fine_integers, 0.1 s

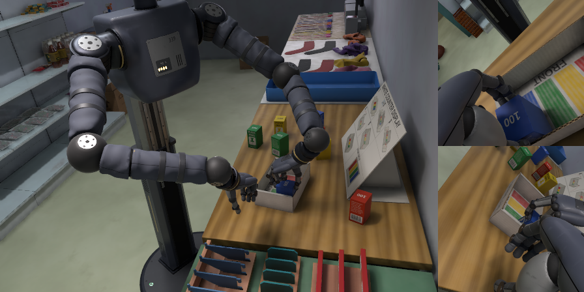R 454 -53 131, 5 7 -100, -36 93 5, 39, tips 15 19 124, 21 74 125, 4 74 125, -12 74 122, -21 38 54. L 458 147 88, 0 1 -100, 94 35 0, 52, tips 15 -12 124, 24 -79 125, 6 -79 126, -10 -43 56, -22 -42 51. Base. Camera 1106 -624 825, -68 54 -49, 67 74 -12
45435,-5280,13067,-5621,30298,946,3937,1489,1934,12439,2073,7386,12527,412,7354,12534,-1195,7401,12173,-2110,3759,5441,45812,14707,8786,-17787,-25766,-144,5190,1470,-1230,12428,2387,-7910,12546,632,-7931,12550,-1026,-4271,5578,-2195,-4176,5114,0,0,0

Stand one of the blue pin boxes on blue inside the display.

45425,-5273,13073,-5621,30296,947,3933,1480,1871,12437,2070,7421,12526,416,7349,12538,-1199,7370,12177,-2113,3761,5433,45812,14707,8714,-17787,-25765,-148,5436,1470,-1078,12426,2385,-8154,12543,631,-8125,12544,-1058,-4220,5609,-2132,-4089,5186,1,1,-2
